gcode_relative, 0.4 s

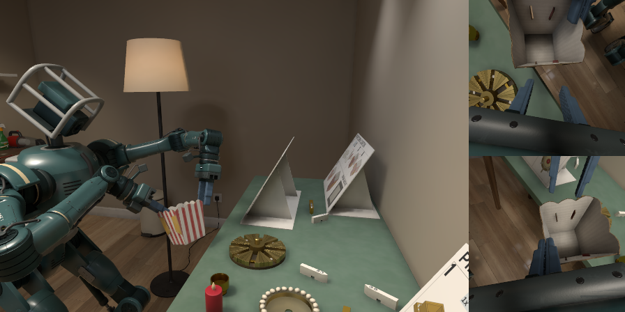R 433 -28 910, 63 45 -63, 78 -43 46, 1. L 536 46 930, -5 -34 -94, -67 71 -22, 44. Base. Camera 869 -835 1291, -24 94 -22, 97 25 -1

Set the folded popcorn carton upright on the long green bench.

T1 G91 G1 X8.4 Y-5.3 Z1.5 A0.6 B0.9 C-0.7 S0.0
T2 G91 G1 X-1.5 Y6.9 Z5.0
